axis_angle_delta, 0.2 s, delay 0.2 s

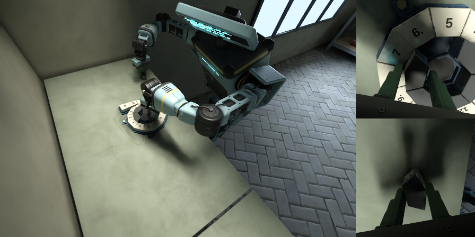R 446 -353 41, 1 0 -100, -95 -31 -1, 33. L 517 44 51, 0 -1 -100, 61 -79 1, 42. Base. Camera 696 607 768, -33 -54 -78, -90 43 8

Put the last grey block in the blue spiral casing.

right position: 0.4 1.4 3.9; rotation: 0.01 0.01 -1.00 4.9; gripper: 0.0
left position: -0.8 0.8 3.1; rotation: -0.65 -0.72 0.24 0.1; gripper: 8.2
base: 0.0 0.0 0.0
